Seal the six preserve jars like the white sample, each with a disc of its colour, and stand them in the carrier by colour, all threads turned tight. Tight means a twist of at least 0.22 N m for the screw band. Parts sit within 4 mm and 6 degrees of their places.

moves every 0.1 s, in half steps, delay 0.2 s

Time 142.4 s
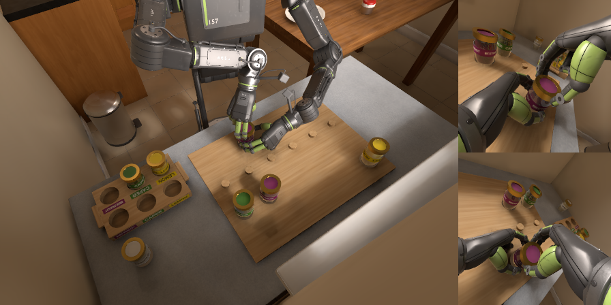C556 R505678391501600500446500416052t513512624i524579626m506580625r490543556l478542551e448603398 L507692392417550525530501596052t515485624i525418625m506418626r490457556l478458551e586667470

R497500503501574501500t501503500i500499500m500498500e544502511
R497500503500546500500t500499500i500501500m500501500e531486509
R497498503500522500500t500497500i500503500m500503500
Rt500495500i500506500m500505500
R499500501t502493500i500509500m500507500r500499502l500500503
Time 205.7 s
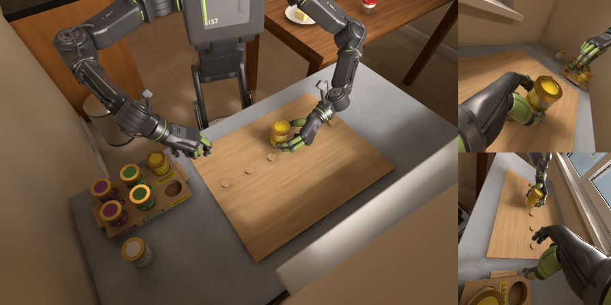C556 R466666363500600500596500527069t515505624i524589625m506589626r490540566l479539560e395610406 L528687388414550513515500599052t514486624i524420625m506419625r490458556l478458551e601653473

R558494547501426501500e583500466 L426518515497512500500
R559494548500426503500 L456516511499506499500
R564494547499426501500 L477514508500504500500
R569494550500426500500 L493510504
R571496554500428500500e602498486 L496508504
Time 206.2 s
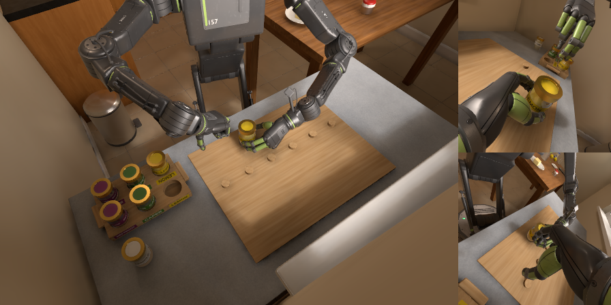C556 R483665375500600500554500584069t515505624i524589625m506589626r490540566l479539560e417610398 L507692392417550525529500596052t515487624i524420625m506420625r490458556l478458551e593658467

R572496556500432500500e606492493
R569496553500442500500
R553498541500460500500 Lt499483497r500499500
R530500526500478500500
R512498513500490500500
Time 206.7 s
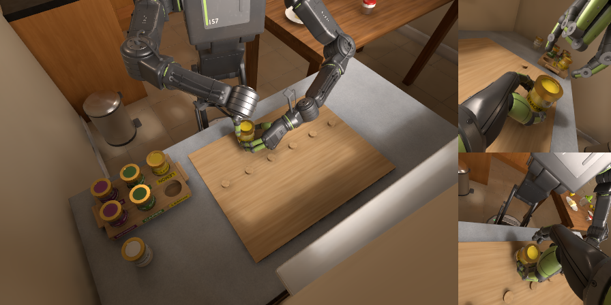C556 R502664389500600500495500600069t515505624i524589625m506589626r490540566l479539560e442610397 L507692392417549525529501596052t517487625i524420625m506420625r490458556l478458551e593658466

hold
hold
hold
Lt498483498i499507500m500506500
hold
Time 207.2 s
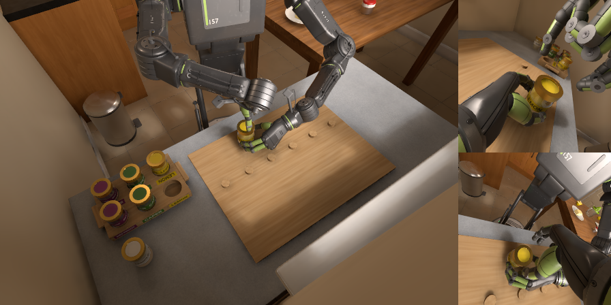C556 R505664392500600500488500599069t515505624i524589625m506589626r490540566l479539560e445610397 L507692392417549525529501596052t516487624i524420625m507420625r490457556l478458551e593658466

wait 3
R496500501
hold
hold
R496498501
Lt497483498
R496500501
R497512503
R498526504
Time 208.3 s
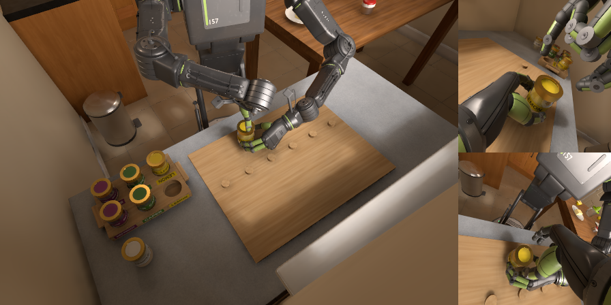C556 R505665392500600500488500599069t515505624i524589625m506589626r490540566l479539560e445610397 L507692392417549525529501596052t516487624i524420625m507420625r490457556l478458551e593658466

R498534504
R497536506
R497534503
R497528503t500506500i500494500m500494500e508508500
R497520503t500513500i500487500m500488500e504504502
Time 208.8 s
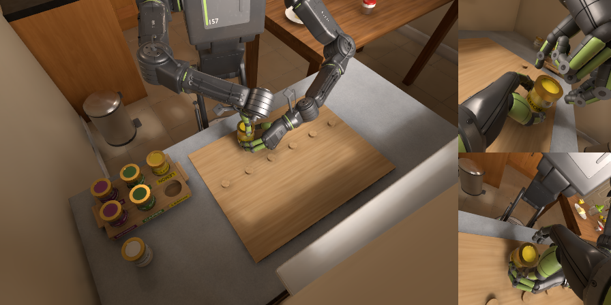C556 R505674392500600500488500599069t515505624i524589625m506589626r490540566l479539560e445615397 L507692392417549525529501596052t516487624i524420625m507420625r490457556l478458551e593658466

R499510501t500512500i500488500m500488500
R497504500t500499500i500501500m500500499
Rt500505500i499499500m500499499r500500499l500501499
Rt501511499i499496500m500496499r500500497l501500497
Rt501514499i499493500m500493499l501500497
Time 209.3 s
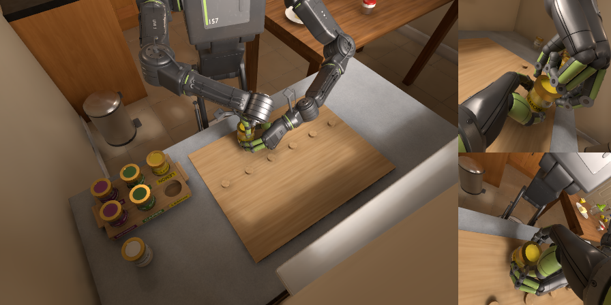C556 R505677393500600500488500599056t515512624i524583625m506583625r490540566l479539559e446616398 L507692392417549525529501596052t515487624i524420625m507420625r490457556l478458551e593658466

Rt501515498i499490499m500490498r500500497l501501497
R496500501499506499500i499489499r500500497l501500497
R497500500499542499500r500500497l500500498 Lt496483497i500507499
R497500500500582500500i499491499r500500497l500500498e427506495
R496500498500598500500m500491499r500500497l500500498
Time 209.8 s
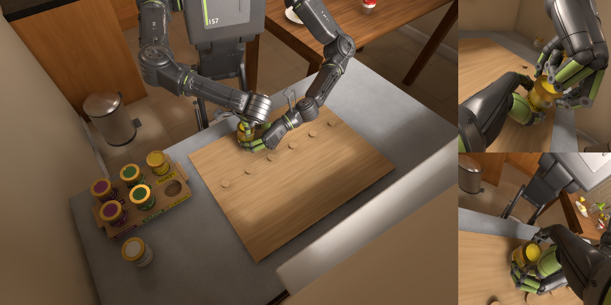C556 R505677392500600500502500600053t515514624i524581625m506581625r490540561l479539555e442617397 L507692392417549525529501596052t515487624i524420625m507420625r490457556l478458551e593658466

R497500497500602500500e402494504
R499500499499604499500r500501498l500501498
R499500499499602499500
R499498499500594497500e432468512
R499498499500584497500t499516498r499501499l500501499e454446510
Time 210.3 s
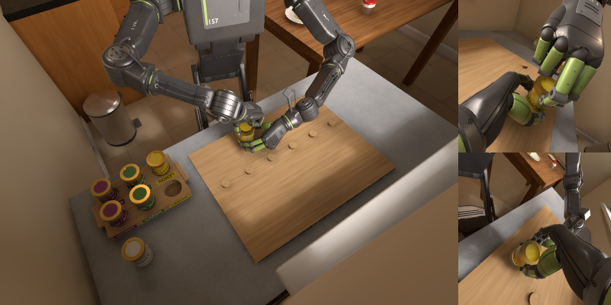C556 R505677392499600500582501557053t516513624i524581625m506581625r491541557l479540552e417615398 L507692392417550525529500596052t515486624i525420625m507420625r490457556l478458551e593658466

R499500499499574499500
R499500499499562499500e494438505
R499498501501556499500r500502499l500501500e501452504
R499498501500552500500e497486503
R499500501500556500500e487528501 Lt498484498i499508500m500508498
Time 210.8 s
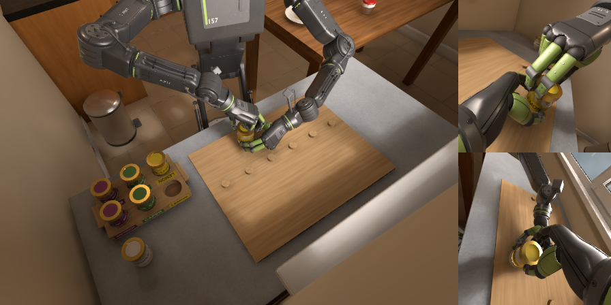C556 R505678392500600500600500494053t516513624i524580625m506580625r490542556l478542551e411600400 L507692392417549525529500596052t514486624i525419625m507419626r490457556l478458551e593658466

R499500499500564500500e483562500
R499500499500570500500
R499500499499580499500
R499500499499592499500
R499500499500600500500e571530485
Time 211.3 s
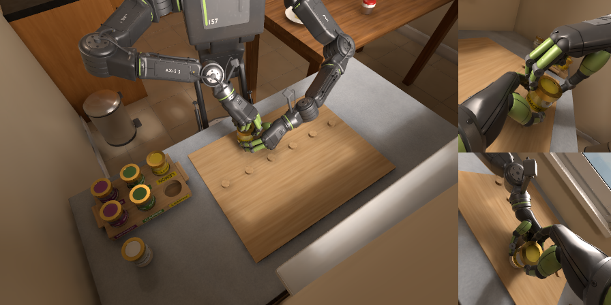C556 R505678392500600501577500436053t514512624i524580625m506580625r490543556l478542551e411611400 L507692392417550525529500596052t515486624i524419626m507419625r490457556l478458551e593658466

R499500499500604500500
R499500499499604501500e597524489
R497500500500602503500e599518494
R499500501501604501500e600490499
R499500501501602501500t503518498i499494500m500494499e596458503
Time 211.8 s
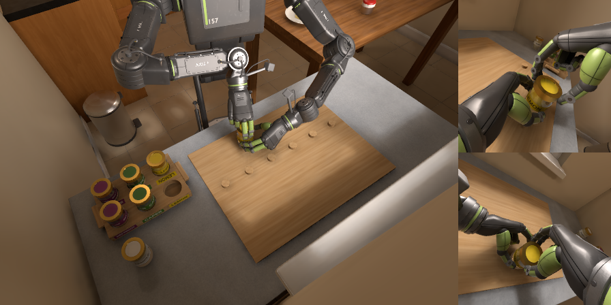C556 R505678392501600500492500400053t513512624i524579625m506580625r490543556l478542551e433618397 L507692392417549525529500596052t515486624i525419626m507419625r490457556l478458551e593659466

R497500503501600504500e593444508
R497500503501602501500t504517499e583450515 Le500502503
R497500503501586501500t502508500i500497500m500497500e565458516
R497500503501562501500t499499500i500500499m500499500e542474513
R499500501503536500500t499497500i500502500m500502500
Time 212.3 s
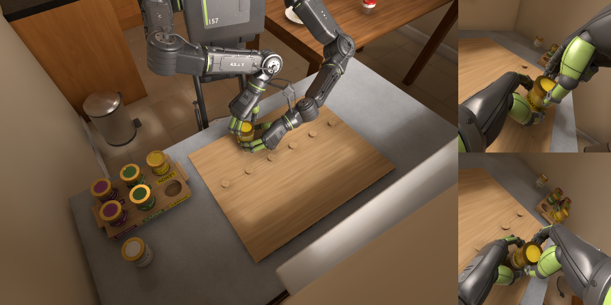C556 R505678392500600499416500446053t513512625i524580626m506581625r490543556l478542551e455606399 L507692392417549525529500596052t515486624i525419626m507419625r490457556l478458551e593658466

Rt500496500i500504500m500504500
Rt501493500i500508500m500507500r500498502l500499502
R498498504500500500500t502495500r500499504 Lt499484498
Rt502498500r500497505l501498505
Ri500501500r500499506l501499503
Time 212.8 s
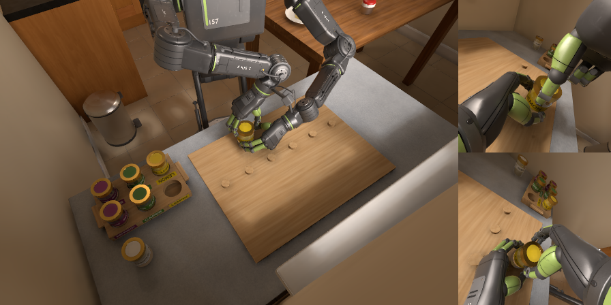C556 R505678392500600500408500460068t513505625i524588625m506588625r490542558l478541552e457605400 L507692392417549525529500596052t515486624i525419626m507419625r490457556l478458551e593658466

R496498501500472500500r500500504l501498503 Lt500475495i499514498m499513497l501500501
R497498500500430500500r500501503l501498503 Lt501468492i498517497m499517496
R497496500500404500500r500500502e461462493 Lt501467492i498517497
R496496501500400500500m501500500r500500502l500500502 Lt501467492i498518497m499518496
R497498500499400499500e442466494
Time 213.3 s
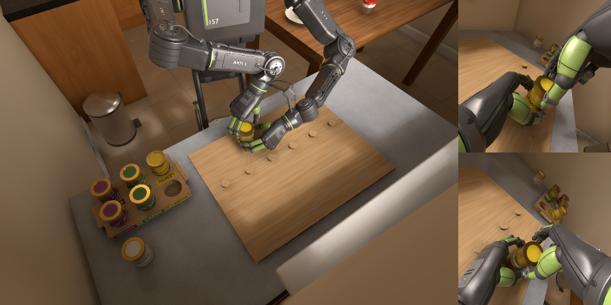C556 R505678392500600500435500424069t514505625i524589625m506589625r490541564l479538558e452600399 L507692392417549525529501596051t515485624i525419625m507419625r490457556l478458551e593658466

R499498501499398499500r500500501
R499496501500398500500l500501501e421474498
R499498501500398500500
R499498501500398500500e415480506
R497498500499398499500
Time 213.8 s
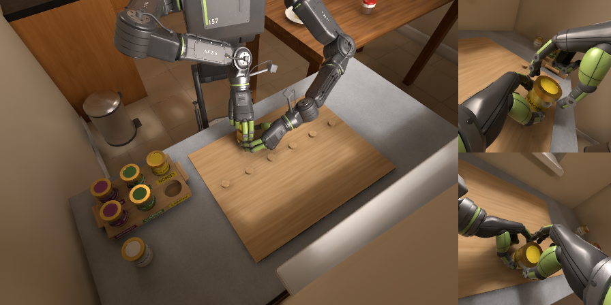C556 R505678392499600500526500404069t514505625i524589625m507589625r490541566l479539560e433593398 L507692392417549525529501596051t515485624i525420625m507420625r490457556l478458551e593658466

R497498500500402497500e440470515
R499500501501406499500
R501496501500420500500
R501494499500454497500
R500496497500478497500
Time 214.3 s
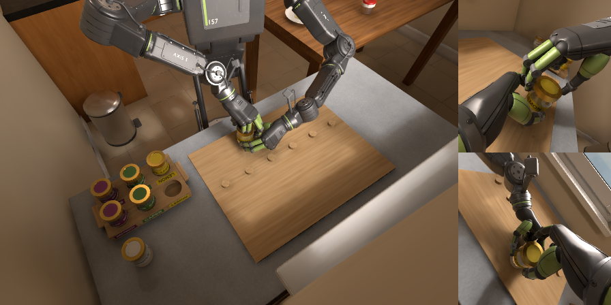C556 R505678393499600500592501461069t514505625i524589625m507589625r490541566l479539560e422582402 L507692392417550525529500596051t515485624i525420625m507420625r490457556l478458551e593658466

R497500500500484500500
R499498501500486500500
R497498503501486501500e525480506
R497498503501486501500e517490503
R503500500499486499500e497510494
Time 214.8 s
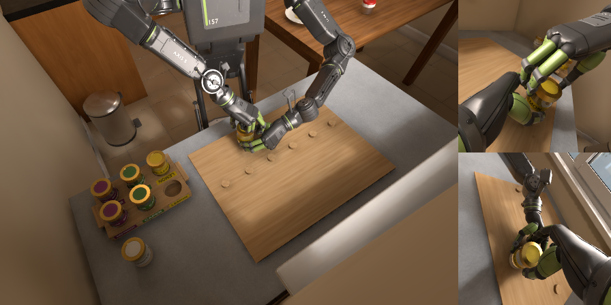C556 R505678392499600500598501478069t514505625i524589625m507589625r490541566l479539560e428575404 L507692392417549525529500596051t515485624i525420625m507420625r490457556l478458551e593658466

R504500502499486499500e462546483
R497498503500486500500e434572480
R492498500500486500500
R494498500500486500500
R499498501500484500500
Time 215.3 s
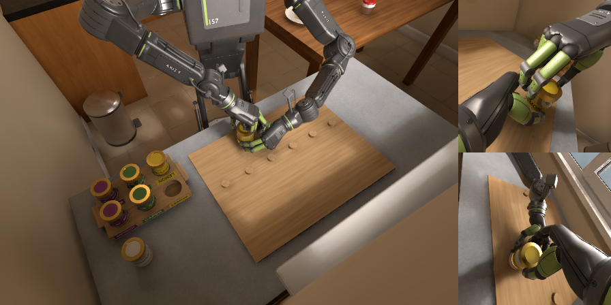C556 R505678392500600500600500491069t514505625i524589625m507589625r490541566l479539560e419586401 L507692392417549525529500596051t515486624i525420625m507420625r490457556l478458551e593658466

R499498501499484499500e480544494
R500500503500472500500e476568492
R499500501500452500500e473602492
R496498501500436500500e492612494 Le497502500
R496498501500422500500
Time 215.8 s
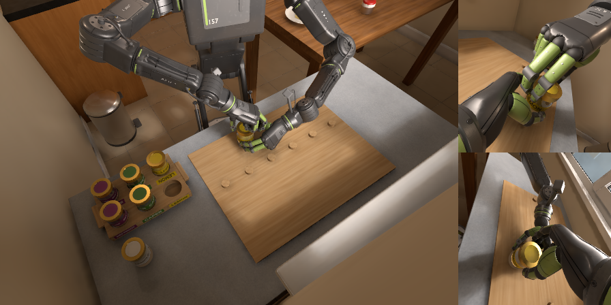C556 R505678392500600500598500518069t514505625i524589625m507589625r490541566l479539560e413603399 L507692392417550525529501596051t515485624i525420625m507420625r490457556l478458551e593658466

R497500503500406500500
R500498503499398499500
R501498504499396501500
R500498503499396501500e606500493
R500498503499396501500i500498500m500499500
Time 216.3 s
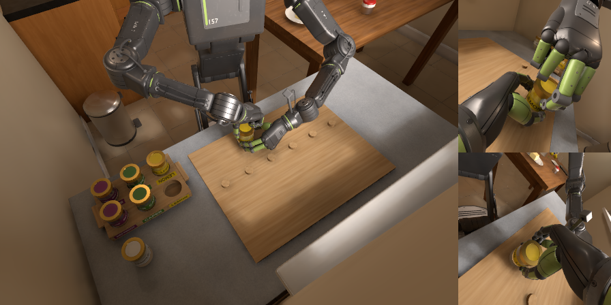C556 R505678392500600500550500587069t514505625i524589625m507589625r490541566l479539560e428618397 L507692392417549525529500596051t515486624i525420625m507420625r490457556l478458551e593658466

R499498501499418501500t501511500i500487500m500488500
R499498501499448501500
R496498501499474501500t500511500i500494500m500489500
Rt500505500i499497500m500498499
Rt501518498i499491499m499492498r500500497l500500498
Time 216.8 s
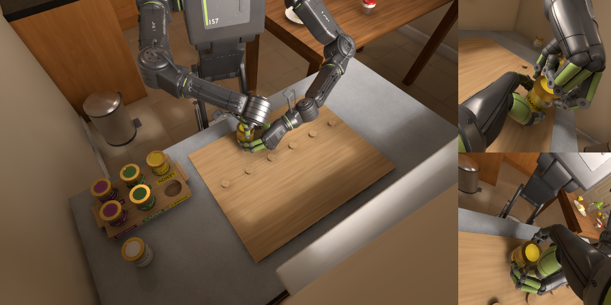C556 R505678393501600501489499599054t515511625i524581626m507580626r490541566l479539560e445618398 L507692392417549525529501596051t515485624i525420625m507420625r490457556l478458551e593658466

Rt502530494i498485498m499486496l501500497
Rt503532493i499483498m500484496r500500497
R499498501497526500500t503533492i498480497m500482495r500500497l501501497
R499498501497568500500m500481495r500500497e444498493
R497498500500596500500r500500497l500500498
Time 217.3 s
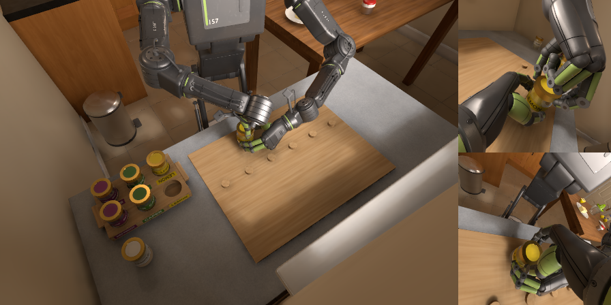C556 R505678392500600500496500600051t515514625i524581626m506580625r490540562l479540556e443618397 L507692392417549525529501596051t515485624i525420625m507420625r490457556l478458551e593658466

R496498498501604499500m500482495r500500497l500500498e402502501
R499498499500604497500
R499498499499602499500t502532492m500483495r500501497l500501498e409482512
R497498500499596499500
R500498500499586499500t502531493i498482497m500484496l500501498e446454510
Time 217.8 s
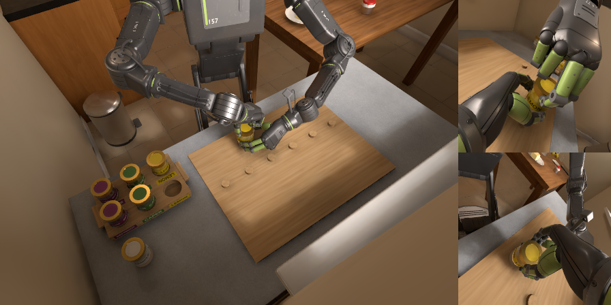C556 R505678392499600500579501562051t515513625i524580626m506579625r491541558l479540553e419616398 L507692392417549525529500596051t515486624i525420625m507420625r490457556l478458551e593658466

R500498500499578499500t502530493r499501499
R500498500499568499500i498483497m500485496l500501499e489438505
R500498500501558499500r499502499
R500498503501554499500t502530494m499486497e497474503
R500498503500554500500e490518501
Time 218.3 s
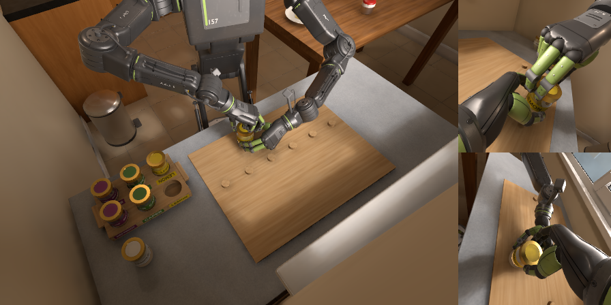C556 R505678392500600500600500497051t515512625i524579625m507578625r490542556l478542551e411602400 L507692392417550525529501596051t515486624i525420625m507420625r490457556l478458551e593658466

R500498503500562500500e489558500
R499498501500572500500i498485498e496566498 Le497500500
R499498499499582499500
R500498500500592500500
R500498500500602500500e570528484
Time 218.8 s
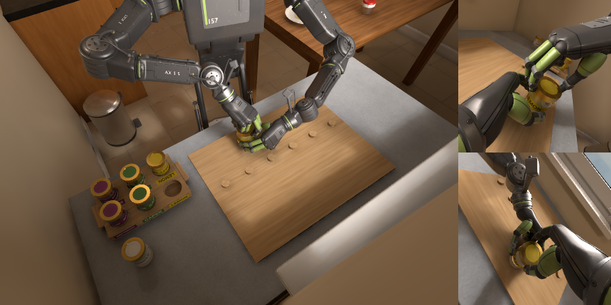C556 R505679392500600501579500438051t514512625i524579625m506578625r490543556l478542551e410612400 L507692392417550525530501596051t515486624i525420625m507420625r490457556l478458551e593658466

R500498500499604501500
R500498500499604501500
R500498500500604500500e598526496
R499498501501592501500e589500498
R500498503500562503500t505529494m501487497
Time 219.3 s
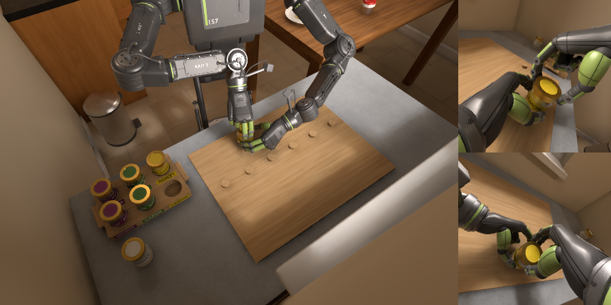C556 R505679392501600500495500400051t513512625i524579625m506578625r490543556l478542551e431620397 L507692392417550525529501596051t515486624i525420625m507420625r490457556l478458551e593658466

R499498501500536503500e540488501
R499498501501526501500e530474499
R499498501501524501500t506531494e524472499
R500498503501522501500e523476501
R501498501500522500500e524482502
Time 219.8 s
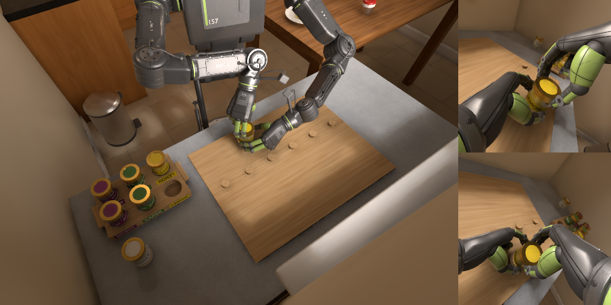C556 R504679392500600500457500410052t513512624i524579625m506578625r490543556l478542551e442616397 L507692392417549525529501596051t515486624i525420625m507420625r490457556l478458551e593658466

R500498500500524500500t506530494e521486502
R499498501501524501500e525486504
R499498501501524501500e523486503
R499498501503524500500
R499498501503524500500t509529495i498486498e518488502
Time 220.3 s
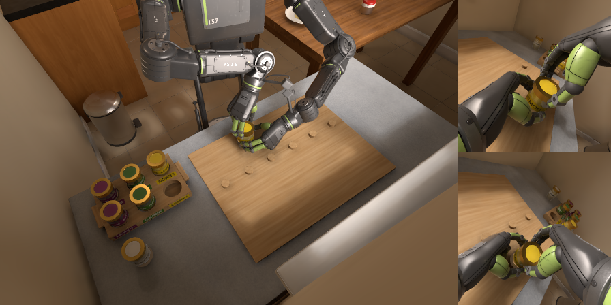C556 R505679392500600499439499421051t512512624i524578626m507578626r490543556l478542551e448611398 L507692392417550526530501596051t515485624i525420625m507420625r490457556l478458551e593658466

R499498501500524500500e521480505
R500498503500526500500t511529495
R500498503503524500500t512529495i497487498m499487497e518492505
R499498501503518500500t513528495 Lt503466491m498518495l500500499
R499498501500498500500e496506498 L499498501500500500500
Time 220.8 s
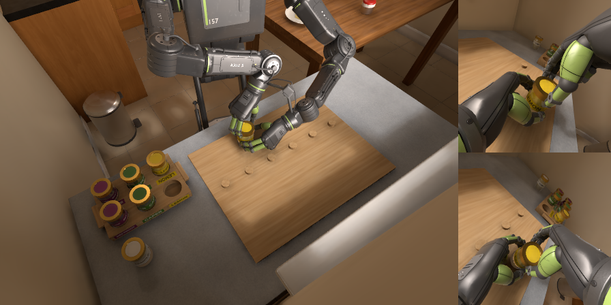C556 R505679392500600499423500436051t509512624i524578626m507579626r490543556l478542551e453608399 L507692392417550526530500595051t515485624i525420625m507419626r490457556l478458551e593658466

Rt515528495e493510498
hold
hold
hold
R497500500500494500500t513530494m499487496 L499498501t503473494i499514498m500515496
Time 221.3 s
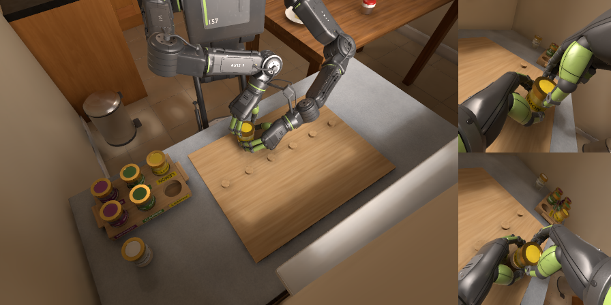C556 R505679392500600499425499434052t512512624i524579626m507579626r490543556l478542551e452609399 L507692392417549527531500595051t514485624i524420625m506419626r490457556l478458550e593658465

R496500501500486500500t514527495i498488498m498488497 Lt501490499i499505500m500506499
R496498501500482500500t513525496i498489498m499490497 L500496503t500501500i500499500m500499500
R499496501501482501500t510523496m499491498 Lt500503500i500497500m500497500
R497486500501490501500t506522497i499490499m500493499 L506494500t500505500i500496500m500496500
R492472497500496500500t499520497 L511490497t501513500i500489500m500490500r500500503l500501501
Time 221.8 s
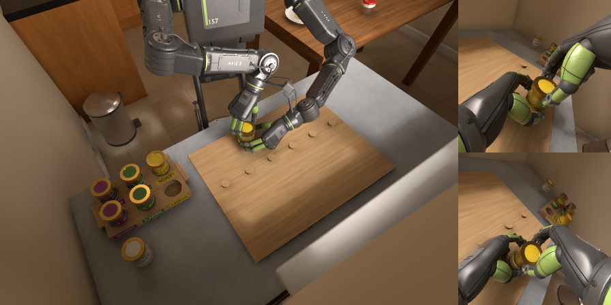C556 R505678392500600499435499424052t523511625i523579625m505577625r490543556l478542551e450607398 L507692392417549527531500595056t513487624i524417626m506416626r490457556l478458550e593658466

R474464484500492500500t495519498m501495499e469470496 L516488496t501510500i499489499m500490499r500502506l500502505
R450464467500484500500t494519497e437462494 L523482495t501505500i499492499m500495499r500501503l500501504
R424470445500472500500t496518498e403464496 L539470488i499499499m500502499r500502505l501501506
R409476432500462500500m500493498e375472502 L554456482i500503500
R402482428500454500500t499518498i499490499e362478514 L567440478i500505500r500502503l501501504
